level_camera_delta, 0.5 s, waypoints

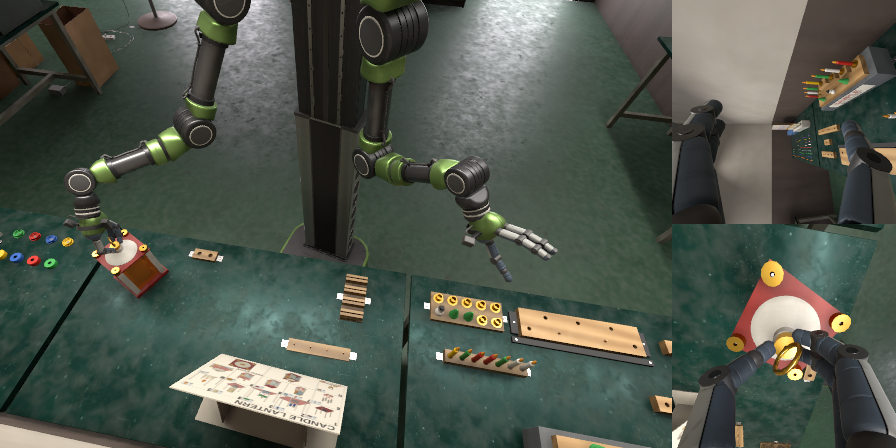R -688 959 588, 0 100 0, -5 0 100, 17, tips 0 -17 144, 12 17 146, -12 18 147. L 438 664 371, 60 14 -79, -8 99 12, 126, tips 0 75 145, 12 -74 147, -12 -74 147. Base. Camera 1176, 2 81 58, 100 -3 0

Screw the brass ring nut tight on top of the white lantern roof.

R500502500500501500520t500485500i500514500m500513499 L500500500500500500500i500500500 B500500500
